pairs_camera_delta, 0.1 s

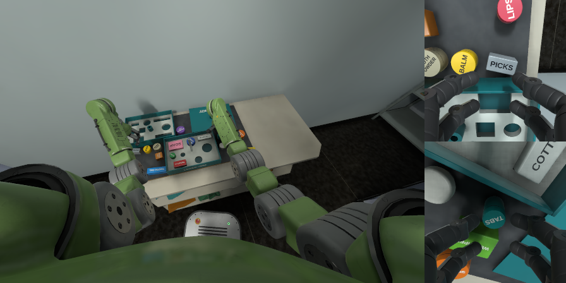R 59 -58 885, 16 39 91, -67 -63 39, 34, tips 18 -25 147, 18 25 147, -18 25 146, -18 -25 147. L -448 1 787, 0 53 85, -98 17 -10, 36, tips 19 26 147, 18 -26 147, -18 -26 147, -18 25 146. Base. Camera 785, 0 -52 -85

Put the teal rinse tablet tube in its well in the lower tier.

R: position x=+0 y=+4 z=+5 rotation rx=+0.1 ry=-0.1 rz=+0.1 grip=-11 thumb thumb_x=+0 thumb_y=+6 thumb_z=+0 index index_x=+0 index_y=-5 index_z=+0 middle middle_x=+0 middle_y=-5 middle_z=+0 ring ring_x=+0 ring_y=+5 ring_z=+0 | L: position x=-13 y=-2 z=-1 rotation rx=+0.0 ry=-0.2 rz=+0.1 grip=-1 thumb thumb_x=+0 thumb_y=+0 thumb_z=+0 index index_x=+0 index_y=+0 index_z=+0 middle middle_x=+0 middle_y=+0 middle_z=+0 ring ring_x=+0 ring_y=+1 ring_z=+0 | base forward=+0 left=+0 turn_left=+0.0
